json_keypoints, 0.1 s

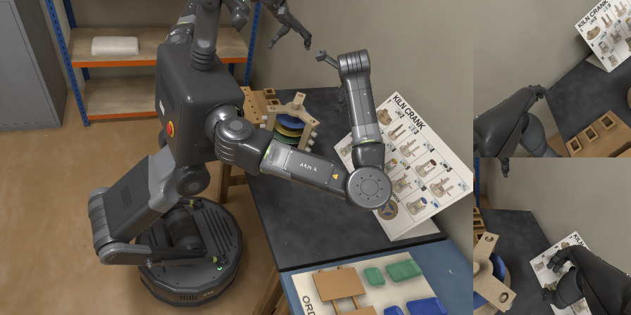R 428 -173 1085, 0 1 -100, 93 37 0, 37, tips 15 21 124, 24 73 125, 7 73 125, -10 41 65, -22 40 58. L 452 199 1082, 0 0 -100, -97 26 0, 96, tips 15 27 114, 21 -120 114, 4 -122 116, -13 -122 112, -28 -116 93. Base. Camera -249 -736 1669, 35 59 -73, 91 -40 11
{"right": {"points": [428.0, -174.2, 1205.0, 401.5, -183.6, 1084.8, 454.7, -162.3, 1085.1], "thumb": [15.0, 20.9, 124.3], "index": [24.2, 72.8, 125.1], "middle": [6.6, 73.4, 125.2], "ring": [-9.9, 41.0, 64.7], "little": [-21.8, 39.7, 58.3]}, "left": {"points": [451.9, 198.1, 1202.4, 396.0, 213.6, 1082.5, 508.0, 183.6, 1082.4], "thumb": [14.9, 26.7, 114.3], "index": [21.3, -120.3, 114.4], "middle": [3.5, -121.6, 115.7], "ring": [-12.7, -121.6, 112.3], "little": [-27.9, -116.0, 93.2]}, "base": [0.0, 0.0, 0.000]}

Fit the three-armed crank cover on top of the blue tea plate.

{"right": {"points": [449.3, -197.0, 1202.2, 421.4, -204.7, 1082.3, 476.6, -188.9, 1082.2], "thumb": [15.1, 20.8, 124.3], "index": [24.1, 72.1, 125.0], "middle": [6.6, 73.5, 125.2], "ring": [-10.0, 40.8, 64.9], "little": [-21.6, 39.7, 58.4]}, "left": {"points": [451.9, 198.4, 1202.5, 395.9, 213.8, 1082.5, 508.0, 183.8, 1082.5], "middle": [3.6, -121.4, 115.7], "ring": [-12.6, -121.5, 112.7], "little": [-28.1, -118.2, 91.0]}, "base": [0.1, 0.0, 0.000]}
